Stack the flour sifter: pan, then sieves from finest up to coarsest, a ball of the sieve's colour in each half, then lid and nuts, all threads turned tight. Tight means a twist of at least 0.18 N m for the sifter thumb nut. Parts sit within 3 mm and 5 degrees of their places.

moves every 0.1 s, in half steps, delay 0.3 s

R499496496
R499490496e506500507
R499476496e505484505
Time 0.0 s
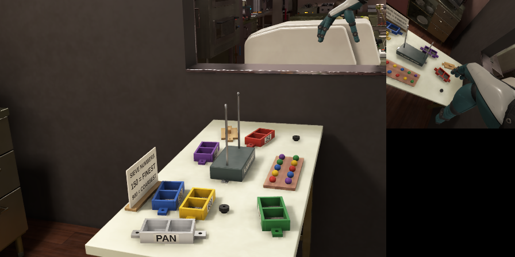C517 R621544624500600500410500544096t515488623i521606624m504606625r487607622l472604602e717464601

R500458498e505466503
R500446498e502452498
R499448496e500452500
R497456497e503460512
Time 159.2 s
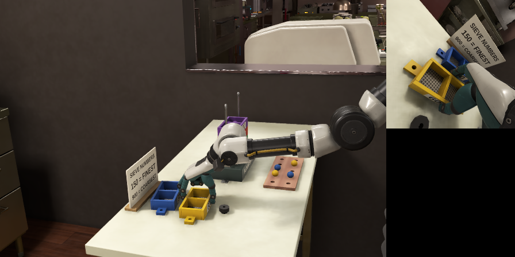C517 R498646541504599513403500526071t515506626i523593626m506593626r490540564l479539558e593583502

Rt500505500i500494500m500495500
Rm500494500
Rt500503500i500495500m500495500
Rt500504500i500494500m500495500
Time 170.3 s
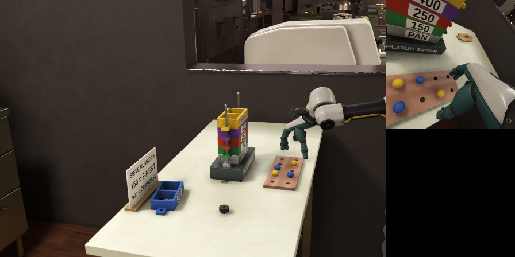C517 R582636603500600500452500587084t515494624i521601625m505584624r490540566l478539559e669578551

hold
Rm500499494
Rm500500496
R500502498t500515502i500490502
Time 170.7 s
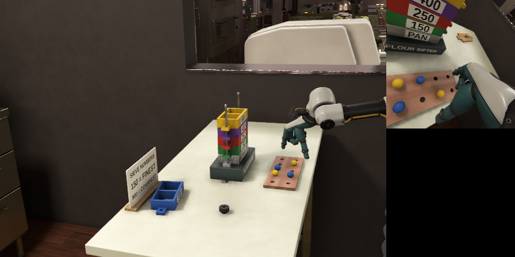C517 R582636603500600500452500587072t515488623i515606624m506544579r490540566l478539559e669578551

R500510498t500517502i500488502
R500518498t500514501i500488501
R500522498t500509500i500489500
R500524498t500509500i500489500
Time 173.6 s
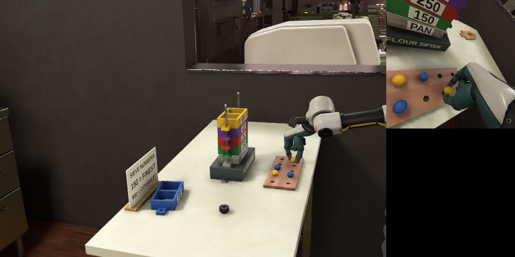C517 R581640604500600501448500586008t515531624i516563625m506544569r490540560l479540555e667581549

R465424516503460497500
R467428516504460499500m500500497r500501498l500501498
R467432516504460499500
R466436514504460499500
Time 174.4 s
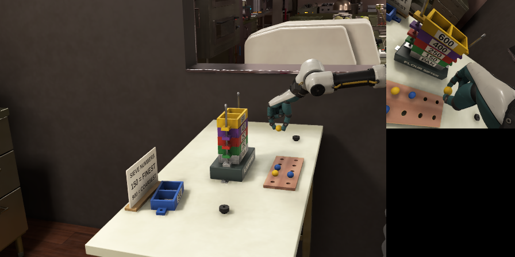C517 R567612610500600506412497547008t515531624i516563625m506544564r490542556l478541551e664559567

R462446514506460499500
R460448513504460499500
R456450514504460499500
R452452513506460499500
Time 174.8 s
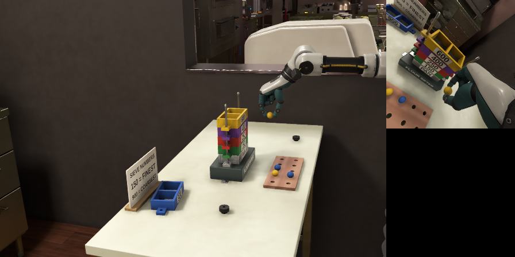C517 R560601614499600510402497521008t515531624i516563625m506545563r489543556l478541551e656558569

R445456512506460499500
R441462509506462499500
R437474504506464499500
R436488498504466499500
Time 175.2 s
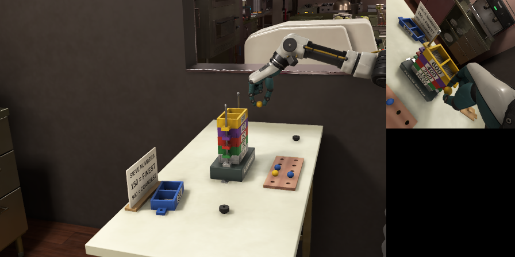C517 R550592617497599512400498494008t515531624i516563625m506545563r489543556l478541551e637561567

R439506491504470499500
R444524486504472499500
R462540484504478499500
R483548487504486501500
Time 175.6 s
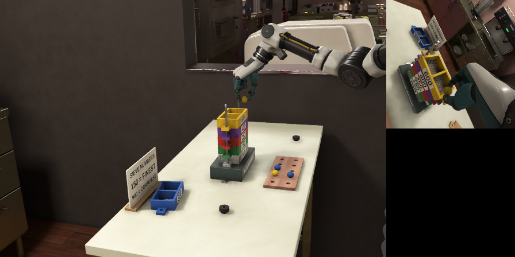C517 R537591618495599513405499470008t515531624i516563625m506545563r489543556l478541551e613556562

R499546494
R503540497
R503522495
hold
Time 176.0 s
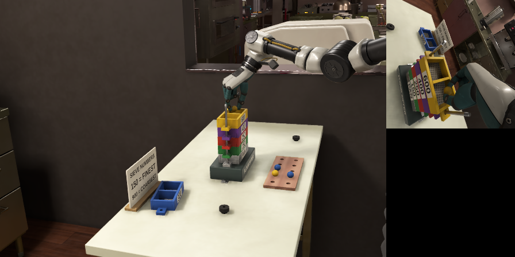C517 R531600616493599514408499460008t515531624i516563625m506545563r489543556l478541551e604552558

R503496495
hold
hold
R507496494
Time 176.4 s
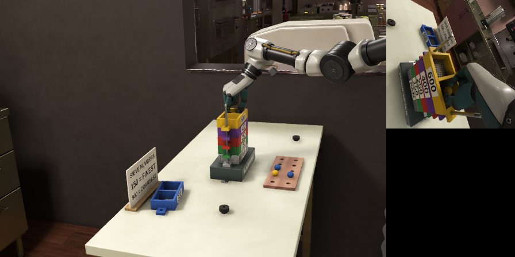C517 R531604616493599514408499460008t515531624i516563625m506545563r489543556l478541551e603552558

R508494492
hold
hold
R503496495
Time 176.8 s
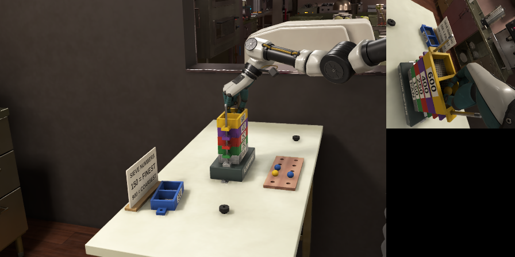C517 R532604616493599514408499460008t515531624i516563625m506545563r489543556l478541551e605553558

hold
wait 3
R507494492
hold
hold
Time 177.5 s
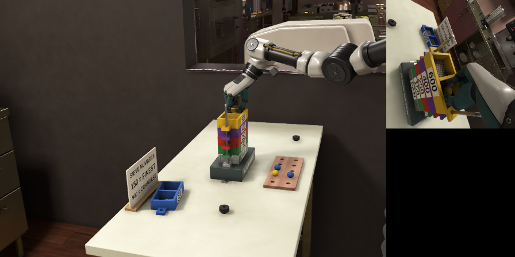C517 R532603616493599514408499460008t515531624i516563625m506545563r489543556l478541551e605554558

R505496495
hold
hold
Rt502508498i500492498
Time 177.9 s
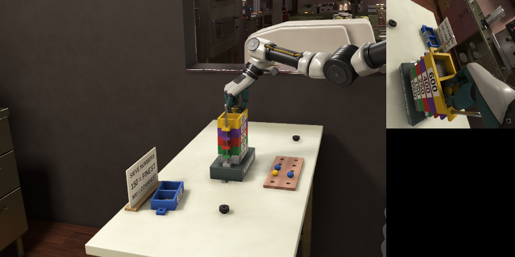C517 R532603615493599514408499460008t514531624i516563625m506545563r489543556l478541551e606555558

Rt501502499i500498499
Rt500499500i500501500
Rt500496500i501503500
Rt501496500i501503500
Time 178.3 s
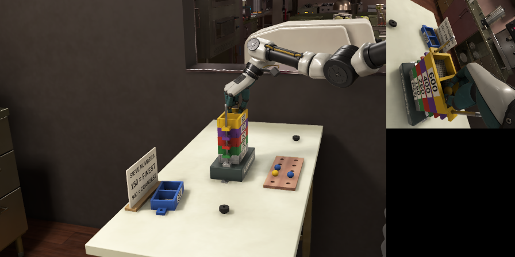C517 R533603615493599514408499460008t514531624i515564626m506545563r489543556l478541551e606555558

Rt501496500
Rt501496500i500503500
Rt501495501
R503494493i500503500
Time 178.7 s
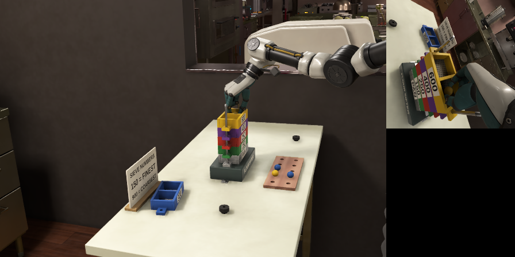C517 R533603616493599514408499460010t513530624i516566625m506545563r489543556l478541551e606555558

R503478495t502495501i500504500
R503462495t502495501
R509448494498500500500i500503501
R518448490498500498500t500499500i499499501m500499504r500498504l500500502
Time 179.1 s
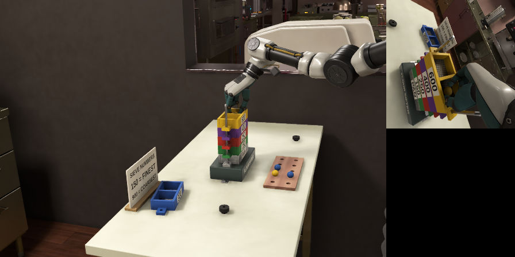C517 R533603615493599514408499460013t513528624i516566625m506545563r489543556l478541551e607555558

R537454482493498497500t500502499i499498500m500500506r500499504l500499503
R555470470489498494500m500500506r500498507l501498506
R564496457486500493500m500501504r500500504
R561524444484502493500i500499500m500500502r500500504l500500503
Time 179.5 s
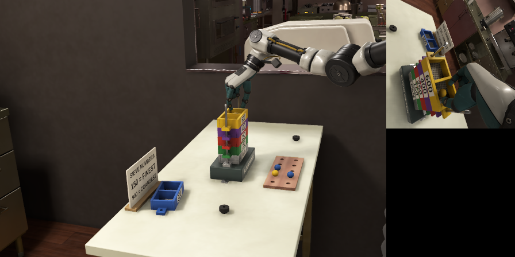C517 R535594614494599513408499460018t515524625i515569626m506544565r490542557l478541552e611556561

R554550437486502493500m500500502r500500502l500500502
R547570434489502494500m500500502r500500502
R539582436493502497500m500500502
R536586441m500500502r500500501l501500501
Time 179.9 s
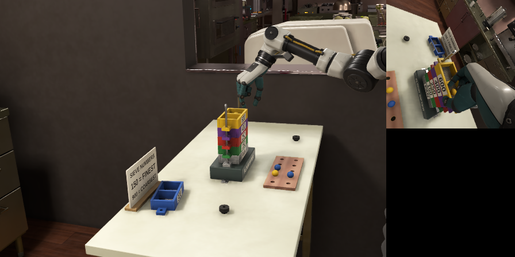C517 R547595606498600504408500460015t515526624i515568625m506545570r490541563l478540557e629563564

R535588445m500500502r500499501l501500501
R536588449
R534590451m500500501r500499501
R531586456m500499501
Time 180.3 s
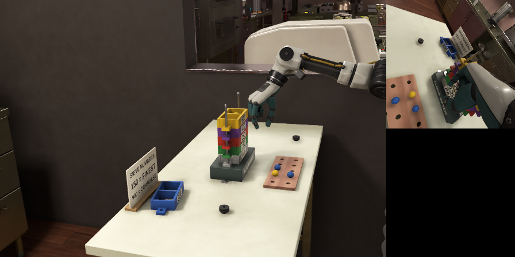C517 R555613593500600500408500461015t515526624i515568626m506544572r490541565l478539559e645569562

R524570468
R515548482
R507524492
hold
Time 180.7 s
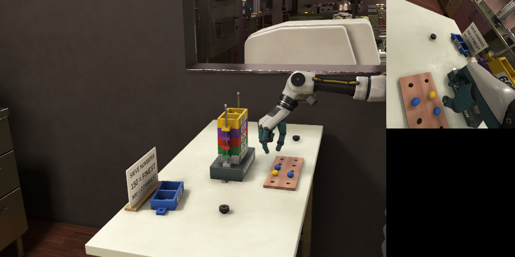C517 R561631585500600500408500461014t515526624i515568626m506544574r490540566l479539559e652575558

hold
R500496498
hold
hold
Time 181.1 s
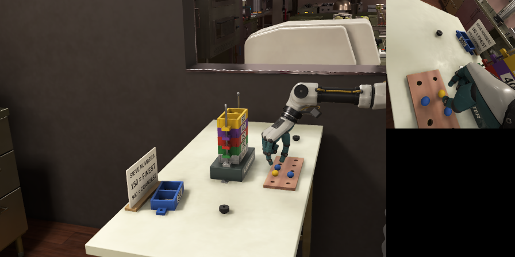C517 R562635583500600500408500461014t515526624i515568626m506543574r490540566l479539559e653576556

R496496501
hold
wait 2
R499518496t500496501i500504500
R499540496
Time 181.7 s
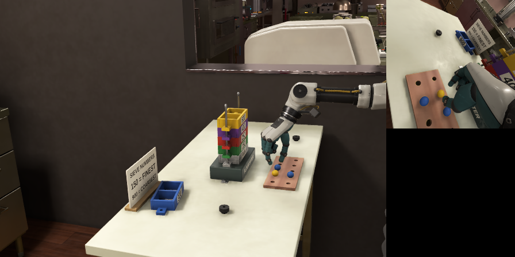C517 R562635584500600500408500461014t515526624i515568626m506543574r490540566l479539559e652577556

R500550498
R500542498
R500524498
hold
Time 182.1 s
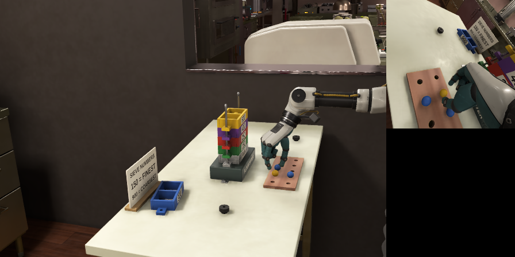C517 R562642584500600500408500461019t515523625i515571626m506543574r490540566l479539559e649580553

hold
hold
R502496498t500507500i500495500
hold
Rt500507500i500494500
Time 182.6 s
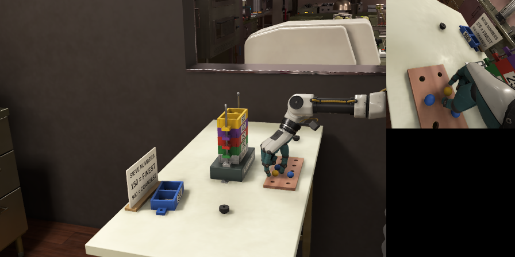C517 R562646584500600500408500461020t515523625i515572626m506543574r490540566l479539559e648581552

Rt500506500i500494500
Rt500506500i500494500
Rt500501500i500494500
Rt500505498i500495498
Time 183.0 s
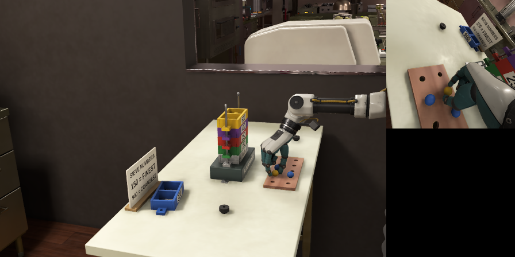C517 R562646584500600500408500461010t515530625i515565626m506543574r490540566l479539559e648581552

Rt501510497i501491497m500500498r500500498l500500498
Rt501515495i502489496m500500497r500500497
Rt501514496l501500497
R500488498i502488496m500500497r500500497
R500472498m500500497r500500497l501501498
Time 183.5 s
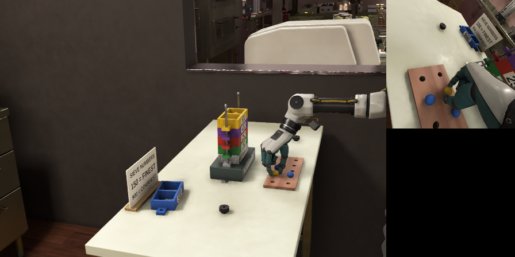C517 R562646584500600500408500461008t515531625i515563625m506543573r490540565l479539558e648581552

R495448503m500500497l501500498
R488422509m500500497r500500497l500500498
R479404515
R474396522m500500497r500501497l500500498
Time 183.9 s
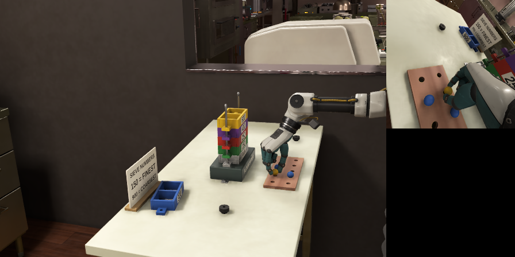C517 R562642584500600500408500461007t515531625i515563625m507544569r490540561l479540556e649579554

R471392527
R468394530498500502500m500500497r500501498l500501498
R464396532
R461400535
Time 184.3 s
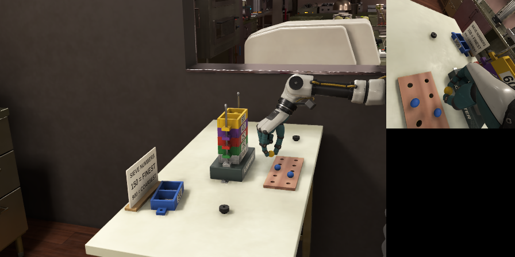C517 R557624588500600500408500461007t515531625i515563625m507544566r490540558l479540553e647572560

R452402535m500501499r500501499l500501499
R443408537
R435424533
R427448524500500502500i502488497r499502499
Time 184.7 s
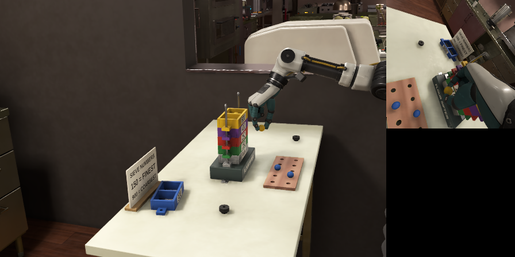C517 R550604595499600499408499461007t515531625i515563625m507544564r490541557l478541552e634566563

R427478512
R433508501
R449530493
R472544492502500500500
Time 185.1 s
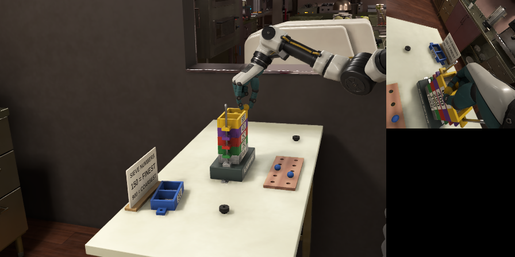C517 R536591601498600499408498461008t515532625i515564625m507545563r490543556l478541551e611559559

R490546494
R499540496
R503528497
R503512495
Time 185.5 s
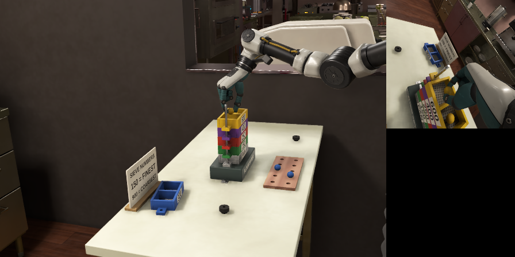C517 R526598601499600499408498461008t515532625i516564626m507545563r489543556l478541551e602555555

hold
R501496496
hold
hold
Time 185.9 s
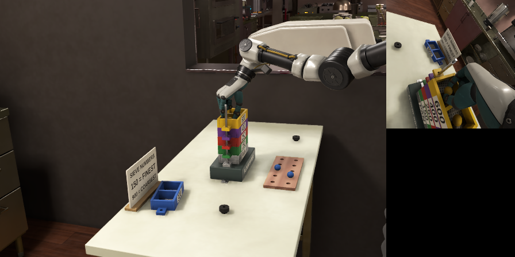C517 R526603601499600499408498461008t515532625i516564626m507545563r489543556l478541551e602556554

hold
hold
R505494495
hold
hold
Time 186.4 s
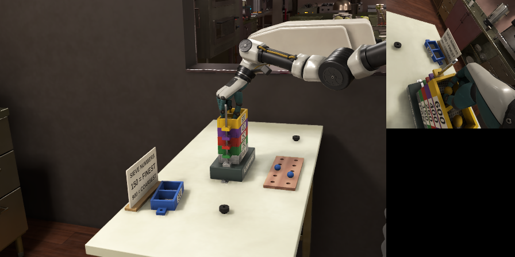C517 R526603601499600499408498461008t515532625i516564626m507545563r489543556l478541551e601556554

hold
Rt502509497i501491497
Rt500503499i500497499
Rt500499500i500501500
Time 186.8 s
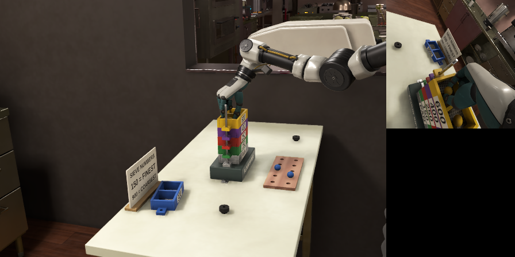C517 R527603601499600499408498461008t515532625i516564626m507545563r489543556l478541551e602557554

Rt500497500i500503500
Rt500496500i500504500
hold
Rt500497500i500501500m500499503r500498502l500499501
